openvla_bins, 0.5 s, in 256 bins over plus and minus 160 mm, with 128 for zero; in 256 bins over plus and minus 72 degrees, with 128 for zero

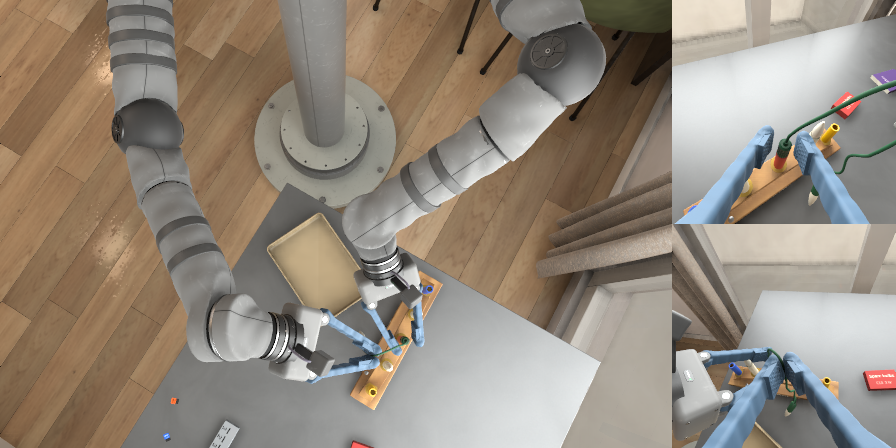R 52 204 772, 78 29 56, -22 96 -19, 1. L 124 207 879, 29 84 45, -93 35 -5, 25. Camera 1826, -1 -20 -98

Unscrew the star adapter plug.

128 128 128 128 128 128 0 129 128 129 130 141 193 52
